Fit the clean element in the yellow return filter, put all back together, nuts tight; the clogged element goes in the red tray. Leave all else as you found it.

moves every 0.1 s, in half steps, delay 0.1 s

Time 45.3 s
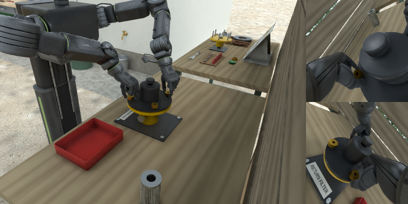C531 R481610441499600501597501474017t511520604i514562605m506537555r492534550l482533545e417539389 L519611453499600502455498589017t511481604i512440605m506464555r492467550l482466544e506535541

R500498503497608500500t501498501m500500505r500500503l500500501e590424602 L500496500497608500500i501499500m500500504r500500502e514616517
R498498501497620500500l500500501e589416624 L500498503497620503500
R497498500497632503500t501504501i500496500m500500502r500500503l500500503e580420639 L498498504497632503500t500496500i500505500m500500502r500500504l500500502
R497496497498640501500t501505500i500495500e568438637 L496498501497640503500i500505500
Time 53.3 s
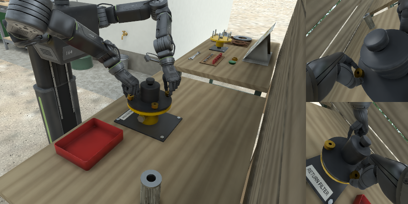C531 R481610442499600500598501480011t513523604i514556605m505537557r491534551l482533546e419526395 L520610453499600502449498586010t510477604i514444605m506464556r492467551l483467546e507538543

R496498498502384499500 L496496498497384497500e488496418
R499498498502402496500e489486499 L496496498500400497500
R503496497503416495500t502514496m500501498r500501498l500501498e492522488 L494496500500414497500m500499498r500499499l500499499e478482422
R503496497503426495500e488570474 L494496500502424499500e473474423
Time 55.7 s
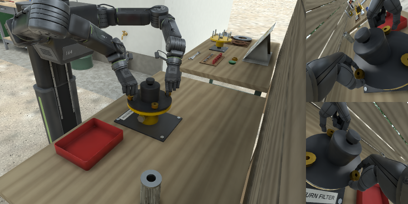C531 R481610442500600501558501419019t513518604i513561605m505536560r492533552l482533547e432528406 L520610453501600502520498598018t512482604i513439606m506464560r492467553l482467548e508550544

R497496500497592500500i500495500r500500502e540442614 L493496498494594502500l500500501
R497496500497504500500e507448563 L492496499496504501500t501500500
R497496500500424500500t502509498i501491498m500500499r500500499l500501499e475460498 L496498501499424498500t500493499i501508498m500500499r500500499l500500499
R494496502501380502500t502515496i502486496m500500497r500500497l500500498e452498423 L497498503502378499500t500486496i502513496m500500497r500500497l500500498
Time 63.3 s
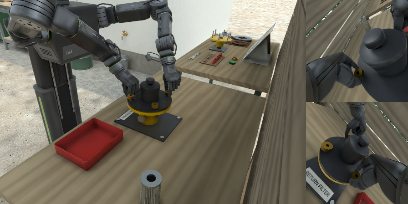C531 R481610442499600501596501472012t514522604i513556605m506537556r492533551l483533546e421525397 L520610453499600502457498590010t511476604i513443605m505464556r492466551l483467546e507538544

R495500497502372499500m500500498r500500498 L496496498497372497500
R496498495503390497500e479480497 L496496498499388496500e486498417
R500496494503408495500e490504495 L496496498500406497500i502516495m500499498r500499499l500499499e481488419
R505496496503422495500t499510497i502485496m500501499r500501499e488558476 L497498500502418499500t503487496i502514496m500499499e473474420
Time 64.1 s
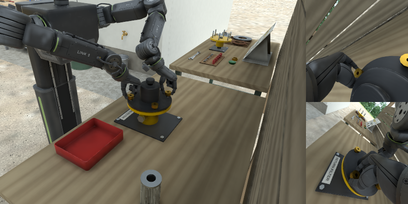C531 R481610442500600500576501565013t515523604i513558605m506538553r492534548l482533544e410533388 L520610452501600500401501514012t511478604i512442606m505463554r492466549l482466544e502534525

R503500500500610500500t499498500i500501500 L498498504501608502500t501502500i500498500e516502574
R504496499502622496500 L497498503500620500500t500503500i500497500
R504494499500624494500t500498500 L497498503498622501500e513516570
R501494502500620494500e570508535 L498498504498618501500
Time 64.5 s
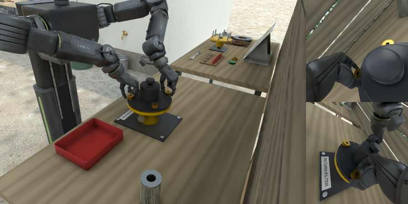C531 R481610442498600500599502513015t513521604i513561605m506537554r492533549l482533544e411537387 L520610452500600501425499566016t512480604i512440606m505464554r492467549l482467545e505533536

R501496504499614496500t500498500m500500503r500500502l500500502e586472560 L501496502497612500500t500501500m500500504r500500502l501500501e513546539
R501498504499610498500t500497500m500500505r500500503l500500503e593442581 L504496499497608500500t501501500m500500505l501500503e515586532
R500498503497610500500e593424602 L503496500497610500500m500500505r500500504e517620520
R500498500497620503500m500500504r499500503l500499503e589416621 L501498502497620503500m500499504
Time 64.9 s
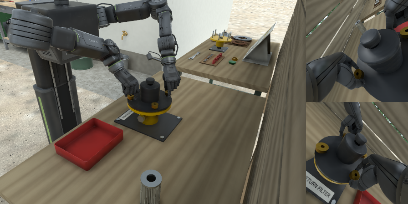C531 R481610442500600502585501447017t513519604i513561605m506537557r492533551l482533546e424535395 L520610452501600502482498598018t512482604i512438606m505464557r492467551l482467546e507540544

R499496498496632501500t500503501i500496500m499500504r499501504l500499504e582420635 L498498504497632503500i500505500m500499504r500499504l500500503
R496496498497640500500i500495500l500500503e569434638 L496498501497640503500i500506500
R497496500497614500500t500504500i500495500e549442624 L493496498494616502500i500506500
R497496500500532500500m500500501e515448579 L493498498496532501500t500496500i501505499m499500500e496506471
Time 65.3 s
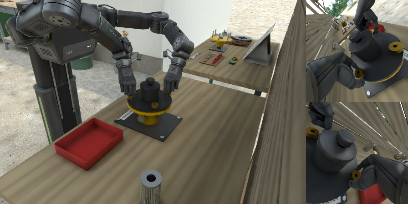C531 R481610442500600500527500404015t513520605i513558606m505537562r491534555l482532550e437522416 L521610453501600502553498585017t512482604i512441606m505463562r492466555l482467550e508556539

R497496500500446500500t500509498i501492498m500500499r500500499l500500499 L494498500499446498500t501490498i502510497m500500498r500500498l500500498
R496496501500388500500t501515496i502487496m500500497r500500497l500500498e459488443 L495498504502388499500t501485497i502514496m500500497e510452579
R494496502498370501500t501518495i502485495l501500498e444520395 L495496504500368500500t502485496i502515495r500500497
R496496501500372500500t500518495i502484495m500500497l501500498 L493496501497372500500i502516495m500500497l501500498
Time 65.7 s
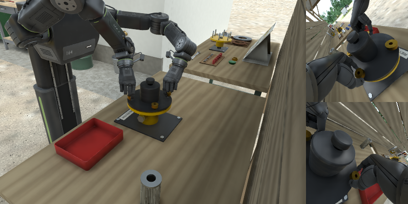C531 R482610442500600500535500406012t514521605i513555605m505537561r491534555l482533549e437514422 L521610453501600501547498588012t511478604i513443605m505463561r492466554l482467549e508554540

R496498501502380499500t500517495m500500497r500500498l501501498e426544384 L493496501497382500500t504487497i503517495r499500498
R496498501502384499500r500500498e415562380 L491496502497386500500i503516495m500500497r499500498l501500498e493444495
R494498500502382499500m500500497r500500498l500500498e407582380 L491496502497384500500r500500498l500500498e494480484
R496496498500376497500e405576399 L492496499496376498500i502516495m500500497r500500498e498502467
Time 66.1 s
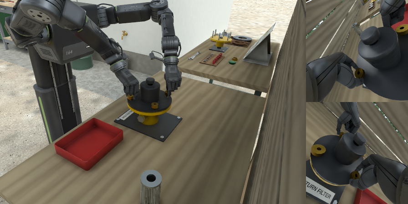C531 R481610442499600500588501453011t514522604i513555605m505537557r491534552l482534547e426521403 L521610453500600503476497597011t511477604i513444605m505463558r492466552l483467547e507540545

R493498498500368500500t500516495m500500498r500500498l500500498e415560426 L493496498495368497500
R493498498502370499500m500500498r500500498 L493496498496370495500t506487496m500500498r500500498l500499498e489492420
R496498498503388497500e478482495 L493496498496386495500e484486414
R502496496503408495500t500513496m500501498r500501498l500501498e490502495 L493496498499406496500m500499498r500499498e478474413
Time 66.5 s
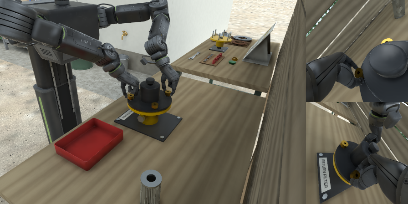C531 R481610442497600499597503526010t513524604i512557606m505537554r492534550l482534545e412530389 L520610453498600501417498555011t510477604i512444605m505463555r492466550l482467545e507540537

R503496497503420495500e490556477 L495496497500418497500e469462415
R502496499503438497500 L495496497500438497500
R499498498503462497500 L496496495500462497500e481478456
R499498498
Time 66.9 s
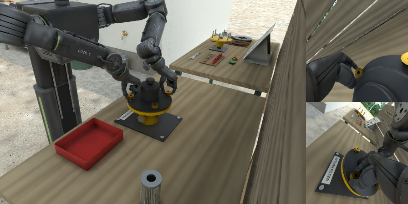C531 R481610442499600499572501569012t514523604i513556605m505538553r492535548l482535543e410534387 L520610453499600500400499507012t512477604i512444605m505462553r492465548l482466544e503535524

Rt499515496r500501499 L496496498
hold
hold
L497498500500500500500
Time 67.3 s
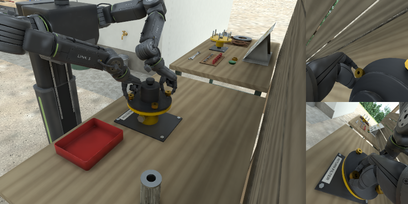C531 R481610442500600500567500574012t514522604i513556605m505538553r492535547l482535543e409537386 L520610453500600501400500500012t511477604i512444605m505462553r492465548l482466544e501533522

hold
hold
hold
L497498500500500500500
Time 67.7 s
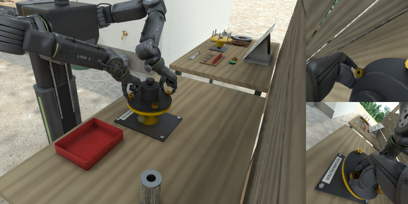C531 R481610442500600500567500574012t514523604i513556605m505538553r492536547l482535543e409537386 L520610453499600501400499500012t512477604i512444605m505462553r492465548l482466544e502533522

hold
hold
hold
R499498498500528500500t498513496i502485495 L497498497496530498500t503488497i502514496r500499499
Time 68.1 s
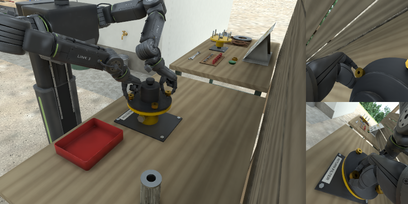C531 R481610442500600500567500574012t514523604i513556605m505538553r492536547l482535543e409537386 L520610453499600502400499499012t513477604i512444605m505462553r492465548l482466544e502533522

R499498498498556501500t499506498i501493498e503456513 L497498497496558498500t501495499i501507499
R497498500498576501500t500499500i500501500e500478506 L496496495497580500500t500501500i500499500r500501500
R497500500500594500500 L496496495500596500500r500501501
R499498498502614499500t501498500i500501500 L496498495500612500500t500502500i500499500e514498575
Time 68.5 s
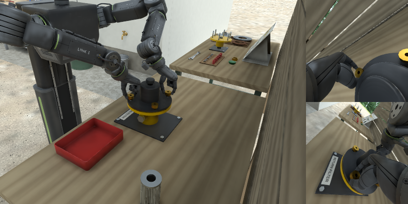C531 R481610442499600499583501555013t512522604i513557605m505538553r492536547l482535543e410532388 L520610453500600500403500525013t513478604i512443606m505462553r492465547l482466544e503533528

R502496499500624494500t501497500i500501500 L496498498500622500500t500502500i500499500
R503494500500624494500t501496500i500501499e556528523 L495498504498622501500t500502500i500498500e513518568
R501494502499618496500i500501499e573498542 L498496504497616500500
R501496504500612497500t500498500e587464565 L500496503496610501500e514554541
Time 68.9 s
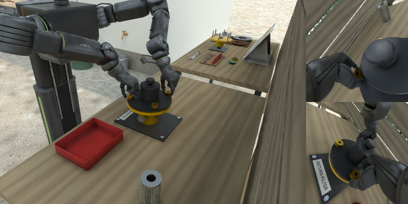C531 R481610442498600500600502500017t513520604i513561606m505538553r492536547l482535543e414538388 L520610452499600502434498575016t513480604i512441605m505462553r492466548l482466544e505533539

R500498503499608498500i500501500m500499504r500500503l500500502e593438586 L503496500494606500500t500501500i500499500m500501504r500500502l500501502e515592532
R498500501497612500500t499499500m500500505r500499503l500499503e593422608 L503496500496610501500m500502506r500499504l500501504e515618514
R497498500497622503500m500500505r500498506l501498505e588414630 L501498504498622501500m500501506r500500504
R497498500497634503500t499505500i500496500m500500507r500499506l501498506e580416645 L498498504497634503500t500496501i500505500m500500506r500501505l500500505
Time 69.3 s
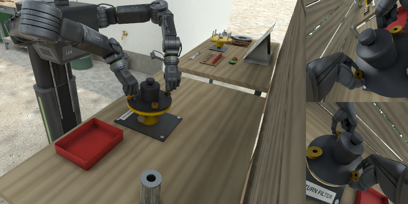C531 R481610442500600501573501432020t514517604i513562605m505537556r492535549l482534544e428530400 L520609452500600502501498600017t513482604i512439605m505463556r492466550l482467545e508546545

R497496500497640500500e567428651 L496498501497642503500
R497496500497600500500i500496500l500500502e542444625 L493498498494602502500i501501500
R499494498499514498500t500504500i500496500m500500501r500500501 L493498498496514501500t500499499i501504499e498502491
R499496498500432500500t501502500i500498500e477472491 L494498500499430498500t500494498i501508498m500500499r500500499l500500499
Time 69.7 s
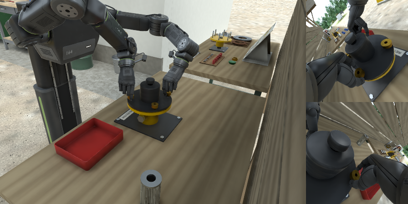C531 R481610442500600500508500400015t512521604i513559605m505537562r492534555l482532550e440517424 L521610453500600501569500573013t513479605i512441606m505464562r492467555l482467550e507557534

R496496501500382500500t502509498i501493498m500500498r500500499l500501499e455504417 L496496501502382499500t501487496i502514496m500500497r500500498l501500498
R496498501500370500500t502515496i502488496m500500497r500500497l501500498e443520391 L496496501499368498500t501485496i502516495r500500497
R496498501500374500500t501516495i502486495l501500498e435532385 L496496498497374500500t502487496m500500497l501500498
R497498500502382499500i502485496m500500497l501500498e425548382 L494496500497384500500t503487496i502517495m500500497r500500498l501500498e490412506
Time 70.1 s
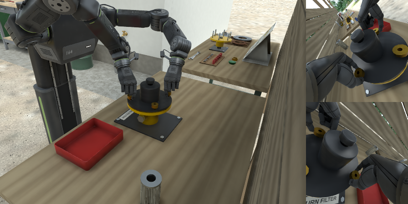C531 R481610442500600500547500412012t513522604i513557605m505537561r492534555l482533549e434515417 L520610453501600502533498594011t512477604i513443605m505464560r492467554l482467549e508550544

R497498500502384499500t500515496r500500498l500500498e413570377 L493498501497388500500t503486496i502515496r500500498l500500498e493452492
R497498500502382499500m500500497r500500498l500500498e404582382 L493498501497384500500m500500497r500500498l500500498
R497498500500376500500r500500498l500500498e406576404 L494496500496376498500r500500498l500500498
R494500500500366500500e421552433 L497496500496366498500
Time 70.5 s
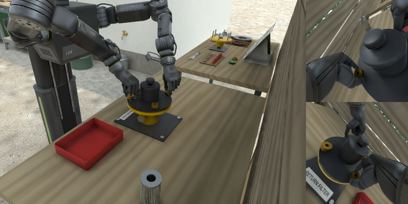C531 R481610442499600500596501472011t513523604i514556605m505537558r492534551l482533546e421525397 L520610453499600502457498590010t511477604i513443605m505463556r492467551l483467546e507540544

R494500500502372499500m500500498r500500498l500501498 L497496500497372497500i502516495m500499498r499499498l500500498e489496417
R499498498505390496500e480484496 L497496500497388497500e484488414
R503498497503410495500e491516489 L497496500500406497500e475474413
R504498499503426495500t501510497i501487496m500500498r500501499e489564475 L496496501502422499500t503489497i502513496l500499499e471464417
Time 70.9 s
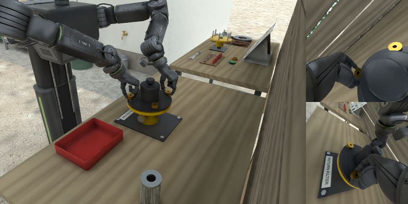C531 R481610442498600499590503544010t512525604i513558605m505537555r492534549l482534544e411528390 L520610453499600500407499538011t511477604i512444605m505463554r492466549l482467544e506538533

R500498500503472497500t500504499i500496499m500500499r500501500 L497496500502470499500t501496499i501505499l500499500
R497500500503524500500t499501499i500502500m500500501r500500501e496510495 L497498500502524499500t499500500i500499500l500500501e497478505
R497500503500566500500t498500500i500502501e493504495 L497498503500568500500t500501500i500499500
R498500504500596500500t498499500i500502500 L497498503501596502500t500502500i500498500
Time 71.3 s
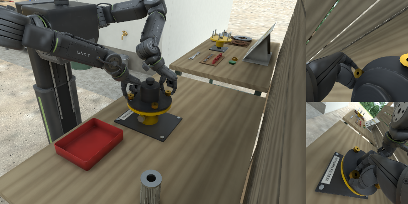C531 R481610442499600500577500563012t514523604i513559605m505537554r492534549l482534544e410533387 L520609452500600500401500515013t511478604i512443605m505462553r491466548l482466544e503533526

R500498503500616497500t499498500i500501500 L497498503501616502500t500502500i500498500e514500575
R506496500500624494500t500497500i501501500 L498498501500622500500t500502500e514510575
R506494500500624494500 L497498503500622500500e514522565
R503494503499618496500t500497500m500500501l500500501e579494546 L498498504498616501500t501502500m500501504r500501502l500500501
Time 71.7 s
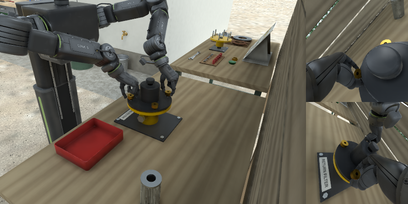C531 R480610442498600500600502507016t512522604i513562606m505537555r492534550l482534544e411538387 L520609452499600501428499570016t511480604i512440605m505462553r491466548l482467545e505532537

R500496503499612498500t500497500i499499499m500500504r500500502l500499503e589462566 L501498502497610500500i500499500m500501506r501502503l501500503e514558538
R500498503499608498500m500500505l500499502e592436585 L503496500494606500500m500501506r500500505e516596531
R498498501497612500500i499500500m500500505e591420606 L503496500496612501500m500500504r500499503l501500503
R500498500497624500500r500500502l500500501e588414627 L500498503497624503500r500499503
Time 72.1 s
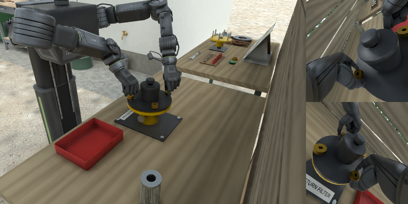C531 R481610442500600501582501443018t512518604i513561605m505537559r492534551l482533546e425534396 L520609452501600502487498599018t512482604i512439605m505464559r492467551l482467547e507541545

R499498498498634501500t501504500i500496500m500500502r499500504l500500504e579420641 L497498503497636503500t501496501i501505500m500500503r500500503l500500502
R499498498498640501500i500495500e566436638 L494498500497642503500
R497496500497592500500i500495500e538442615 L493496498496594501500i500505500
R497494500497504500500t501500500i500499500r500500501e504448563 L493496498496504501500t500499499i500503499
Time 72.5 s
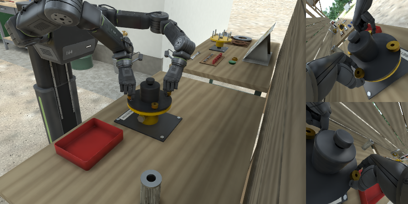C531 R481610442500600501531501405016t512519604i513560605m505537562r492534554l482533549e438521417 L521610453501600502549498587016t512481604i513440605m506464562r492467555l482467549e508556537

R496494501500424500500t501506499i501494498m500500499r500500499l501500499e473460497 L496496501499424498500t501493498i501507498m500499499r500499499
R496494501501378502500t501512497i502488496m500500497r500500497l501500498e451492428 L497494503502378499500t501486496i502512497m500500497r500500497l500500498
R494494502501370502500t501516496i502486496e439520389 L496494501499368498500t502484496i502515496
R494496500500376500500t499514496m500500497l501500498e431534383 L494494500497374500500t502487496i502516495m500500497l501500498
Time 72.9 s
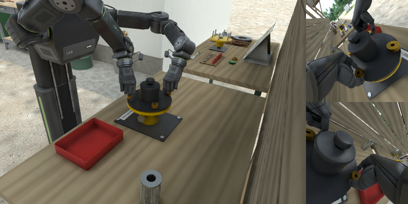C531 R482609442500600500540500408013t515521604i514556605m505537561r491534554l482533549e436514421 L521609453501600502541498591012t512477604i513442605m506463561r492466554l482467549e508553541

R494496500500382497500t498514496i501485496m500500497r500500498l501500498e422550382 L492494499496384501500t502486496i502517495m500500497r500500498l501499498e491414505
R494494500502384499500t498515496r500500498e413566380 L493494501496388501500r500500498e492452491
R496494498502380499500m500500497r500500498l500500498e406574388 L493494501497384500500m500500497r500500498l500500498
R495494497502374499500t498514496r500500498l500500498e406570406 L496492498497374497500
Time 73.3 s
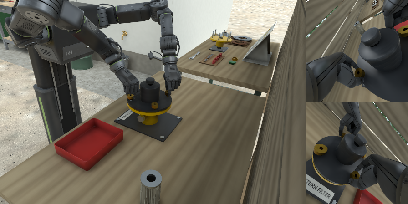C531 R481609442499600500587501450011t515523604i513556605m505537557r491534552l483533547e424522401 L520609453500600502479498598011t512477604i513443605m506464558r492466552l483466547e507540545

R495496497502366499500 L496490498497366497500m500500497r500500498l500500498
R495494497502376499500m500500498r500501498l500501498 L496490498497376497500e489494420
R497492497502400496500e492454515 L496492498497398497500e485488421
R503492495502422493500t498511496m500501498r500501498e494496500 L496492498500418497500m500499499r500499498l500499499e479476423
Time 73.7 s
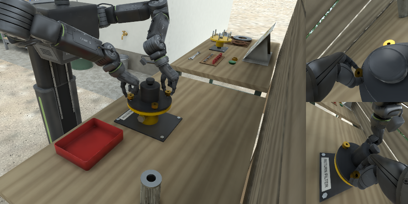C531 R481609443497600499595503531010t514524604i512557605m505537555r492534550l482533545e412526391 L520609453499600500414499551011t512477604i513443605m506464554r492467550l482466544e506538536

R505492496503432495500e487560472 L494492500502428499500e474468424
R502492496503442497500t497513496i503483494r500501499l500501499e483588462 L496490498502440499500e472466434
R499494496503462497500 L496492498502462499500e479476454
hold
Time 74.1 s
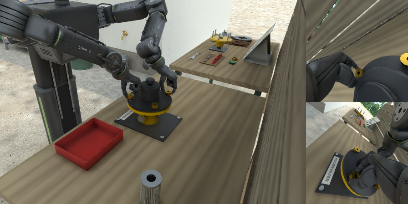C531 R481609442499600499573501568012t515522604i513556605m505538553r492535548l482534543e411531389 L520609453499600500400499509011t512477604i513443605m506463553r492466548l482465544e502534525

R500494497502494499500 Lt505485496m500499499r499499499l500500499
hold
hold
hold
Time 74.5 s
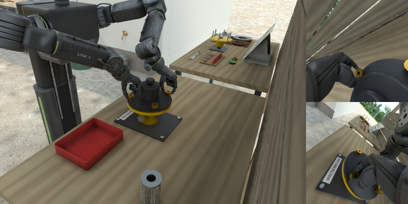C531 R481609442499600500567500574012t515523604i513556605m505538553r492535548l482535543e410535387 L520609453500600500400500501012t512477604i513443605m506462553r491465547l482465543e501532522

R500498497t496512496i502487496r500501499 L496498498t503487496i502513496r500499500
R500502497499504498500t498505499i501494499 L496502498500504500500t501495499i500506499e496496493
R500502497499528498500t500499500i500501500r500499500 L496502498500526500500t500501500i500499500r500501500e501492510
R500502497499552498500t500499500r500499501e510452521 L497500500500550500500i500499500r500501500
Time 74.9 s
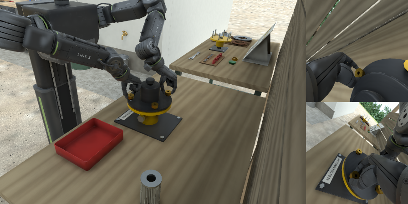C531 R481609442500600500567500574012t515523604i513556605m505538553r492536547l482535543e410535387 L520609453500600500400500501012t512477604i513443605m506462553r491464547l482465543e501532522

R499500498500570500500t500498500i500501500 L497500500500568500500t501502500i501499500
R498502501501586502500t500497500i500501500 L500500503500586500500t500503500i500498500
R500498503502604499500t500497500 L498500501500604500500t500503500i500497500
R501496502500618497500e528544499 L497498503500618500500
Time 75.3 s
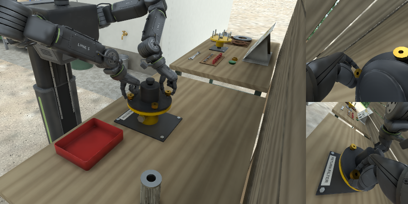C531 R481610442499600499586501551015t515521604i513560606m505538553r492535548l482535543e411529389 L520609452500600500404500530015t513479604i513441606m506462553r491465547l482465543e503531529

R503494500500624494500e551530517 L497498503500622500500t500502500i500499500m500501502r500500501l500500501e517530572
R504494502499620496500i500499499 L498498504498618501500m500501505r500501505l500501504
R503496503499614496500e580492553 L501500504497610500500r500500504l500501503
R500498503499606498500t500499500m500500501r500500501l500500501e586456579 L504496502496604501500m500500505r500500503l501502503
